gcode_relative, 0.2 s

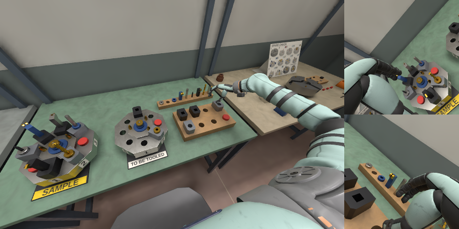R 504 -426 1019, 11 34 -93, 92 31 22, 42, tips 13 12 105, 20 67 105, 5 67 105. L 270 328 1275, 0 0 -100, -100 0 0, 81, tips 13 10 103, 18 -89 104, 3 -90 105. Base. Head -19 44. Camera 103 -28 1432, 63 -23 -74, -33 -95 2

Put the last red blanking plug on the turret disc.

T1 G91 G1 X-24.7 Y-28.3 Z5.8 A-7.6 B1.5 C10.0 S42.0
